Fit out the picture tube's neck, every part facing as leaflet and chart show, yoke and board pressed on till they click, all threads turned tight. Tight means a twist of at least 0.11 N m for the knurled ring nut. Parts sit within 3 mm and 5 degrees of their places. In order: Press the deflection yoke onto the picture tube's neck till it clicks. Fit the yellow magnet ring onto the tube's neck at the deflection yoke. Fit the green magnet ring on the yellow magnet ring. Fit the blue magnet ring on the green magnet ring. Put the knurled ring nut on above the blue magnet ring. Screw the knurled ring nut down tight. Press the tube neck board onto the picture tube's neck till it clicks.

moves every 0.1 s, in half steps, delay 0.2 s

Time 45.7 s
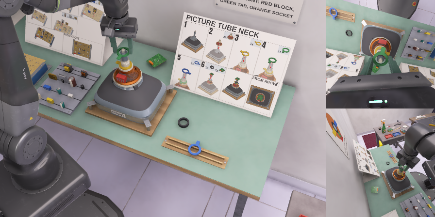C551 R459714488500600500401500511044e406609428

R498540499
R500532500
R501522498
R499510497
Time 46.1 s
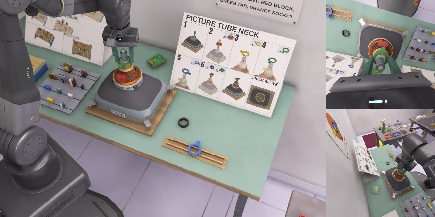C551 R459724488500600500401500511044e409610433

R499502497
hold
hold
R498500499498500499518
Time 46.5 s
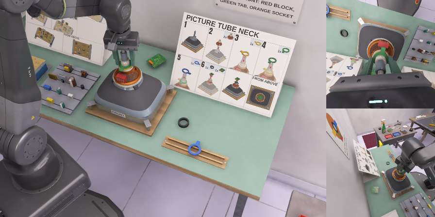C551 R459726487500600500401500511044e409611433

hold
R498500499500500500500
hold
hold
R501498498
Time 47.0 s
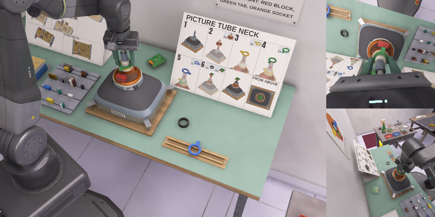C551 R459726488500600500401500512058e409611433

hold
hold
hold
R499480497
R499460497500498500500
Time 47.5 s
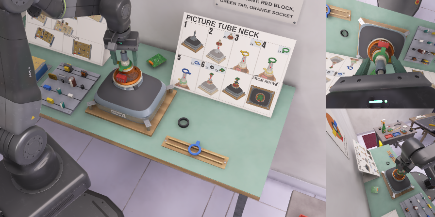C551 R459726488500600500401500511062e409611433

R500438496500486500500
R504422495500472500500
R515426484500464500500
R527442470500462500500
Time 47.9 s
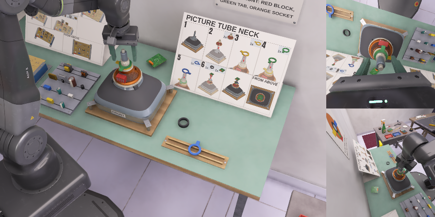C551 R459716487500600500400500504062e406608427

R541472456500456500500
R554500444500450500500
R565524433500440500500
R569538428500430500500
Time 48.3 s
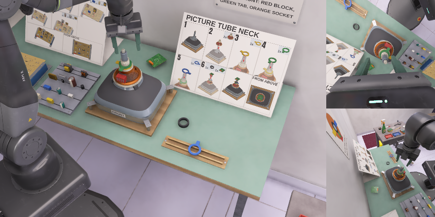C551 R466706480500600500404500473062e407607422

R568546430498426499500
R565548433498426499500
R562550436500426500500
R559552437501424498500
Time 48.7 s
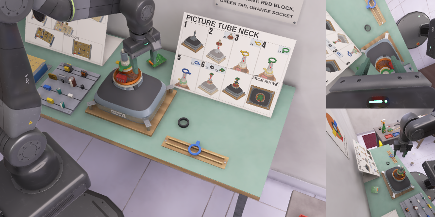C551 R481715465500600500430500429062e415609423

R558556439501424498500
R556558440498426499500
R557562443498426499500
R554568444501424498500
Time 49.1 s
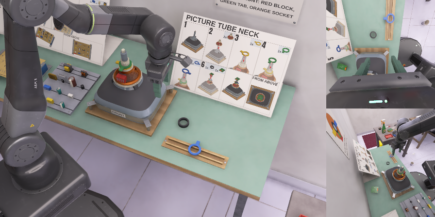C551 R495727452500600501479501402062e428613424

R552578443501424498500
R552584443499426497500
R551592447499430497500
R546594454501438498500
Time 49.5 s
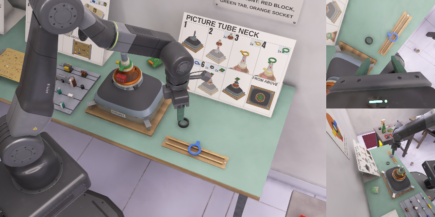C551 R507743440500600500535501406062e444622425

R536586463500452500500
R526570472498468499500
R516550481499484497500
R509534488501494498500
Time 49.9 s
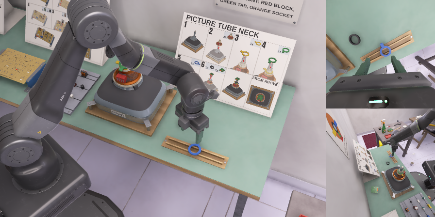C551 R517762430499600500570501429062e460633425

R502516494
hold
hold
hold
